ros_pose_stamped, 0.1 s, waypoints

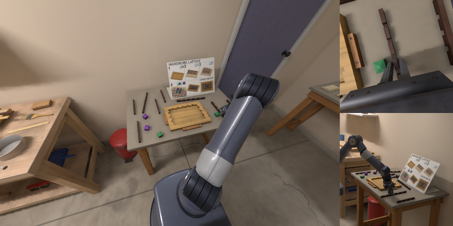R 456 -421 17, 35 0 -93, 0 -100 0, 20. Base. Camera 17 129 654, 65 -20 -73, -29 -96 0
pose: {position: {x: 0.4558, y: -0.4206, z: 0.0173}, orientation: {x: -0.984, y: 0.003, z: -0.180, w: 0.001}}
gripper: {position: 0.0195}
base: {forward: 0.0000, left: 0.0000, turn_left: 0.000}

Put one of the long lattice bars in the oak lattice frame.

pose: {position: {x: 0.4552, y: -0.4208, z: 0.0165}, orientation: {x: -0.984, y: 0.003, z: -0.181, w: 0.001}}
gripper: {position: 0.0000}
base: {forward: -0.0004, left: 0.0001, turn_left: 0.000}
